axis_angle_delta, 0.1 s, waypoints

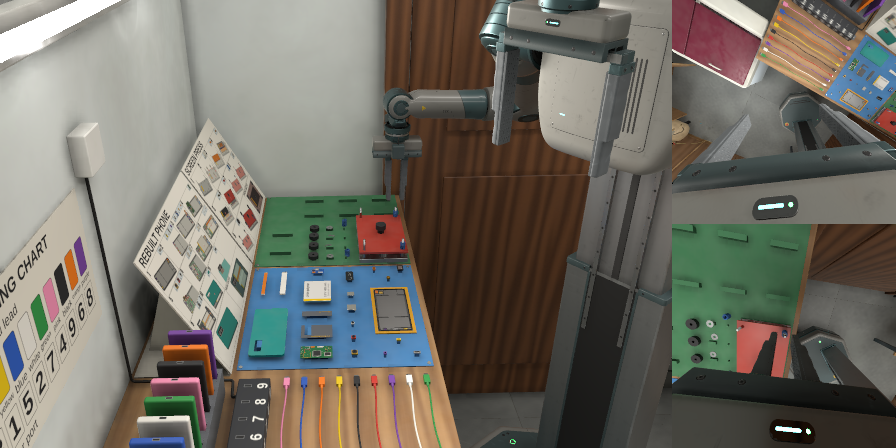R 39 -602 98, 1 0 -100, -80 60 0, 26. L 500 153 562, 0 0 -100, 0 -100 0, 128. Base. Camera 1152 577 843, -54 -70 -46, -79 62 -2

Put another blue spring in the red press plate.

right position: 2.8 -2.2 3.8; rotation: 0.47 0.87 0.15 0.6
left position: 0.0 0.0 0.0
base: 0.0 0.0 0.1
